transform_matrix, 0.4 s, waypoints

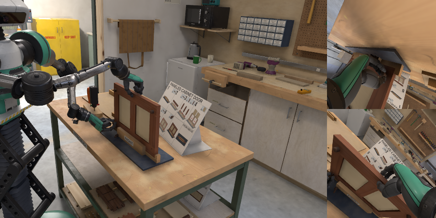R 548 173 280, 8 11 -99, 54 83 14, 12, tips 21 45 119, 23 73 125, 3 69 124, -10 40 66, -21 39 60. L 408 286 69, 72 69 -2, -51 56 65, 8, tips 14 -36 124, 24 -59 125, 6 -57 125, -10 -43 56, -22 -42 51. Base. Camera 829 -1026 700, -10 93 -37, 99 13 6
right matrix: -0.836 0.542 0.084 0.548 0.548 0.829 0.108 0.173 -0.011 0.136 -0.991 0.280; gripper: 0.012; thumb: 0.021 0.045 0.119; index: 0.023 0.073 0.125; middle: 0.003 0.069 0.124; ring: -0.010 0.040 0.066; little: -0.021 0.039 0.060
left matrix: -0.461 -0.514 0.723 0.408 0.458 0.560 0.690 0.286 -0.760 0.649 -0.023 0.069; gripper: 0.008; thumb: 0.014 -0.036 0.124; index: 0.024 -0.059 0.125; middle: 0.006 -0.057 0.125; ring: -0.010 -0.043 0.056; little: -0.022 -0.042 0.051
base: 0.000 0.000 0.000

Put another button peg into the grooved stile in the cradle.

right matrix: -0.836 0.543 0.083 0.548 0.549 0.829 0.108 0.173 -0.010 0.136 -0.991 0.281; gripper: 0.000; thumb: 0.022 0.071 0.102; index: 0.021 0.050 0.118; middle: 0.004 0.051 0.116; little: -0.021 0.039 0.059
left matrix: -0.461 -0.514 0.723 0.409 0.458 0.560 0.690 0.288 -0.760 0.649 -0.023 0.069; gripper: 0.000; thumb: 0.016 -0.041 0.122; index: 0.023 -0.055 0.124; middle: 0.006 -0.056 0.124; ring: -0.011 -0.042 0.056
